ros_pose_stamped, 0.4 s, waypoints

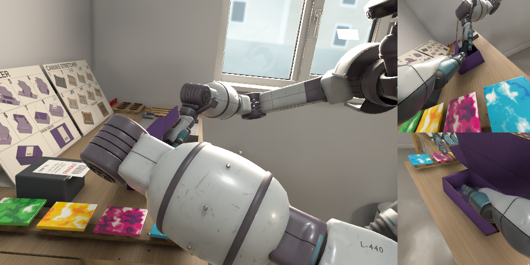R 688 -47 849, -29 17 -94, 81 57 -14, 37, tips 73 128 92, 38 177 119, 6 192 120. L 785 236 881, 4 -25 -97, -17 95 -25, 37, tips 72 -128 92, 33 -182 114, 6 -189 125. Base. Camera 671 816 1227, -2 -96 -28, -99 0 10
right_pose: {position: {x: 0.6881, y: -0.0468, z: 0.8488}, orientation: {x: -0.463, y: -0.870, z: -0.008, w: 0.168}}
right_gripper: {position: 0.0365}
right_thumb: {thumb_x: 0.0728, thumb_y: 0.1278, thumb_z: 0.0921}
right_index: {index_x: 0.0376, index_y: 0.1772, index_z: 0.1189}
right_middle: {middle_x: 0.0055, middle_y: 0.1922, middle_z: 0.1196}
left_pose: {position: {x: 0.7853, y: 0.2356, z: 0.8811}, orientation: {x: -0.086, y: 0.988, z: -0.127, w: 0.009}}
left_gripper: {position: 0.0372}
left_thumb: {thumb_x: 0.0719, thumb_y: -0.1279, thumb_z: 0.0917}
left_index: {index_x: 0.0332, index_y: -0.1819, index_z: 0.1139}
left_middle: {middle_x: 0.0060, middle_y: -0.1892, middle_z: 0.1254}
base: {forward: 0.0000, left: 0.0000, turn_left: 0.000}

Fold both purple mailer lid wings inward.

right_pose: {position: {x: 0.6888, y: -0.0481, z: 0.8394}, orientation: {x: -0.468, y: -0.862, z: 0.023, w: 0.191}}
right_gripper: {position: 0.0324}
right_thumb: {thumb_x: 0.0729, thumb_y: 0.1280, thumb_z: 0.0920}
right_index: {index_x: 0.0375, index_y: 0.1774, index_z: 0.1197}
right_middle: {middle_x: -0.0013, middle_y: 0.1839, middle_z: 0.1308}
left_pose: {position: {x: 0.7887, y: 0.2367, z: 0.8808}, orientation: {x: -0.085, y: 0.991, z: -0.103, w: 0.009}}
left_gripper: {position: 0.0330}
left_thumb: {thumb_x: 0.0716, thumb_y: -0.1280, thumb_z: 0.0918}
left_index: {index_x: 0.0405, index_y: -0.1723, index_z: 0.1253}
base: {forward: 0.0000, left: -0.0002, turn_left: -0.001}
